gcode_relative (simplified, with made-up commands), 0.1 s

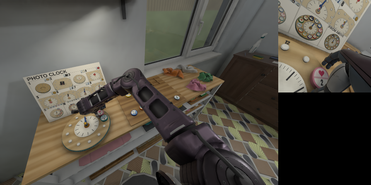R 576 0 43, 0 0 -100, 88 -47 0, 58, tips 13 3 105, 20 73 106, 5 73 105, -8 34 50, -18 34 46. Base. Camera 124 -43 556, 64 -37 -67, -50 -87 0

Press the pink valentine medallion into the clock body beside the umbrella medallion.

G91 G1 X-6.1 Y3.4 Z1.8 A0.0 B0.0 C0.0 S55.6
M100 (thumb) 0.0 1.0 0.0
M100 (ring) 0.3 0.8 2.5
